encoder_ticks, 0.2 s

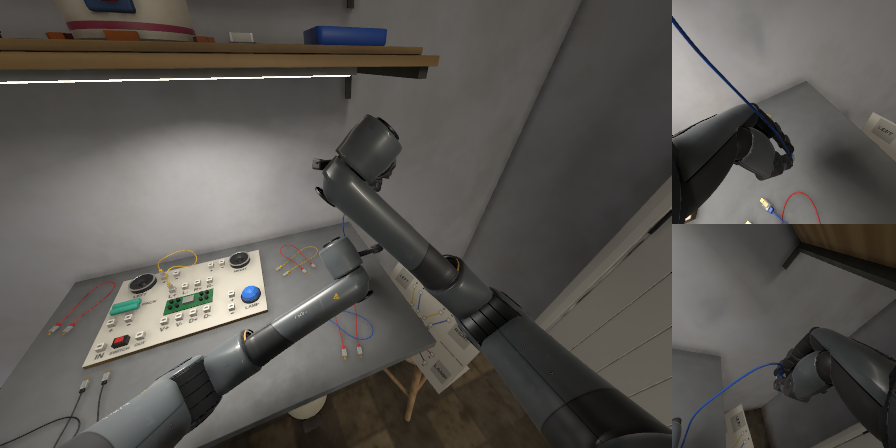R joints 57 20 -32 107 -2 -110 52, 628 -89 1230, 35 -16 -92, 89 -25 38, 0, tips 17 37 123, 24 53 126, 6 43 121, -14 43 56. L joints 37 14 -48 96 0 -87 86, 609 -28 963, 14 -24 -96, -92 -39 -4, 0, tips 14 -37 123, 24 -52 124, 6 -44 69, -13 -41 60. Torso joints 701. Base. Head 0 36. Camera 138 0 1472, 81 0 -59, 0 -100 0
2696,2277,1684,3260,2023,796,2639,0,17,37,123,24,53,126,6,43,121,-14,43,56,2468,2202,1505,3143,2050,1053,3024,0,14,-37,123,24,-52,124,6,-44,69,-13,-41,60,701,0,0,2048,2049,2458

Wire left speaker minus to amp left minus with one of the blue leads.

2687,2281,1688,3266,2027,814,2634,0,23,63,113,22,31,116,6,36,116,-13,42,56,2472,2204,1517,3136,2061,1060,3017,0,20,-54,117,23,-38,117,6,-44,66,-13,-41,58,701,0,0,2048,2049,2458
